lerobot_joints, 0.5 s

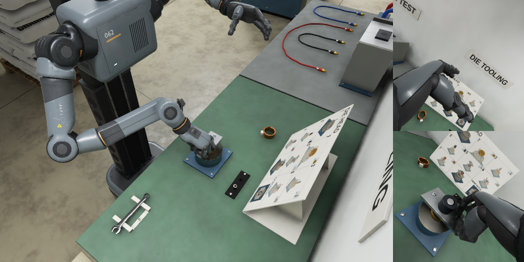R joints 19 37 -53 122 8 -75 51, 481 -45 92, 1 0 -100, 96 30 1, 0, tips 15 37 106, 25 58 108, 6 43 71, -13 40 63. L joints 169 20 145 144 -55 -70 -61, 468 227 445, 61 -75 -27, -78 -62 -3, 96, tips 17 13 122, 29 -106 123, 6 -107 125, -18 -107 121. Torso joints 727. Base. Camera 871 -518 918, -43 49 -76, 78 63 -3
{"right_j1.pos": 18.7, "right_j2.pos": 36.5, "right_j3.pos": -53.1, "right_j4.pos": 121.9, "right_j5.pos": 8.3, "right_j6.pos": -74.8, "right_j7.pos": 50.7, "right_grip.pos": 0, "right_thumb_x.pos": 15.0, "right_thumb_y.pos": 37.4, "right_thumb_z.pos": 105.8, "right_index_x.pos": 25.0, "right_index_y.pos": 57.9, "right_index_z.pos": 107.5, "right_middle_x.pos": 5.6, "right_middle_y.pos": 43.3, "right_middle_z.pos": 70.8, "right_ring_x.pos": -13.2, "right_ring_y.pos": 40.3, "right_ring_z.pos": 63.0, "left_j1.pos": 169.1, "left_j2.pos": 20.4, "left_j3.pos": 145.3, "left_j4.pos": 143.8, "left_j5.pos": -55.0, "left_j6.pos": -70.4, "left_j7.pos": -61.3, "left_grip.pos": 100, "left_thumb_x.pos": 16.9, "left_thumb_y.pos": 12.6, "left_thumb_z.pos": 122.0, "left_index_x.pos": 29.1, "left_index_y.pos": -106.0, "left_index_z.pos": 123.5, "left_middle_x.pos": 5.6, "left_middle_y.pos": -106.9, "left_middle_z.pos": 124.6, "left_ring_x.pos": -18.0, "left_ring_y.pos": -107.0, "left_ring_z.pos": 121.0, "t1.pos": 726.6, "forward.pos": 0.0, "left.pos": 0.0, "turn_left.pos": 0.0}

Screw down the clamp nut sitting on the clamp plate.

{"right_j1.pos": 18.7, "right_j2.pos": 12.1, "right_j3.pos": -53.0, "right_j4.pos": 106.1, "right_j5.pos": -16.3, "right_j6.pos": -109.5, "right_j7.pos": 90.1, "right_grip.pos": 0, "right_thumb_x.pos": 15.4, "right_thumb_y.pos": 38.9, "right_thumb_z.pos": 105.3, "right_index_x.pos": 24.9, "right_index_y.pos": 56.0, "right_index_z.pos": 106.5, "right_middle_x.pos": 5.6, "right_middle_y.pos": 43.3, "right_middle_z.pos": 69.6, "right_ring_x.pos": -13.2, "right_ring_y.pos": 40.3, "right_ring_z.pos": 60.9, "left_j1.pos": 169.0, "left_j2.pos": 20.5, "left_j3.pos": 145.4, "left_j4.pos": 143.7, "left_j5.pos": -54.9, "left_j6.pos": -70.4, "left_j7.pos": -61.3, "left_grip.pos": 100, "left_thumb_x.pos": 16.8, "left_thumb_y.pos": 12.6, "left_thumb_z.pos": 122.0, "left_index_x.pos": 29.1, "left_index_y.pos": -105.9, "left_index_z.pos": 123.5, "left_middle_x.pos": 5.6, "left_middle_y.pos": -106.9, "left_middle_z.pos": 124.6, "left_ring_x.pos": -18.0, "left_ring_y.pos": -107.0, "left_ring_z.pos": 121.0, "t1.pos": 726.8, "forward.pos": 0.1, "left.pos": 0.0, "turn_left.pos": 0.0}
